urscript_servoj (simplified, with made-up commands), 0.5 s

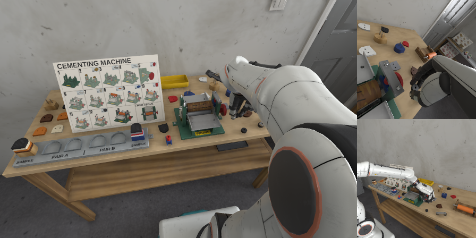R joints 16 -9 124 -50 50 52, 505 -202 71, 0 1 -100, 51 -86 -1, 13, tips 20 47 176, 34 80 178, 8 83 178, -14 61 79, -31 59 72. Torso joints 320. Base. Head -10 46. Camera 20 142 588, 69 -12 -72, -17 -99 0
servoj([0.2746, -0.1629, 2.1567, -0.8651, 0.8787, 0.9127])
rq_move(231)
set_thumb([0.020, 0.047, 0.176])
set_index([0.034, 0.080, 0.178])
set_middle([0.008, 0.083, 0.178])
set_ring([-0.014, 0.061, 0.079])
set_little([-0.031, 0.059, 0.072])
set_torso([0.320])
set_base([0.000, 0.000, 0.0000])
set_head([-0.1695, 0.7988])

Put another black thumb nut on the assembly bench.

servoj([0.2711, -0.1058, 2.2335, -0.9406, 0.7594, 1.0850])
rq_move(254)
set_thumb([0.024, 0.075, 0.165])
set_index([0.031, 0.066, 0.172])
set_middle([0.008, 0.069, 0.171])
set_ring([-0.015, 0.061, 0.079])
set_little([-0.030, 0.059, 0.072])
set_base([0.000, 0.000, 0.0003])
set_head([-0.1671, 0.7990])
